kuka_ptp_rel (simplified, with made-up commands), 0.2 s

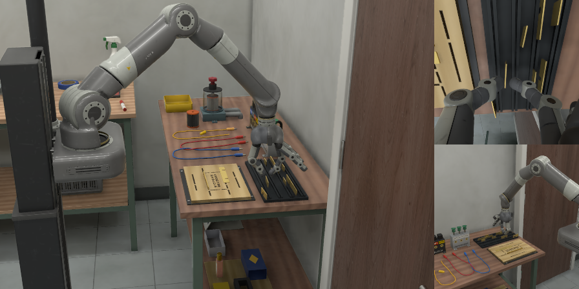R joints -26 50 -15 89 5 46 -1, 665 158 54, 6 0 -100, 99 -12 6, 8, tips 0 -17 176, 30 125 157, 0 15 178, -30 124 157. Torso joints 805. Base. Camera 113 -1625 911, 19 91 -38, 98 -20 1

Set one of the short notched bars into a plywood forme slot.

PTP_REL {A1 0.05, A2 0.70, A3 0.26, A4 0.26, A5 0.54, A6 -1.15, A7 0.23}
GRIP(8.3)
